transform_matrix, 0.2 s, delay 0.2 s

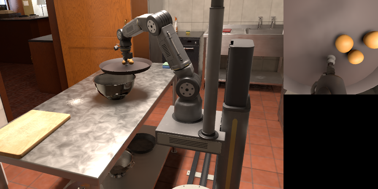R 487 -214 169, 0 0 -100, -19 -98 0, 0. Base. Camera -133 1121 580, 34 -86 -38, -94 -35 -5
matrix: 0.982 -0.188 0.002 0.487 -0.188 -0.982 0.000 -0.214 0.002 0.000 -1.000 0.169; gripper: 0.000
base: 0.000 0.000 0.000

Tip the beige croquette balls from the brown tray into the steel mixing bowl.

matrix: 0.982 -0.188 0.003 0.487 -0.188 -0.982 -0.001 -0.214 0.003 0.000 -1.000 0.171
base: -0.001 0.121 0.001
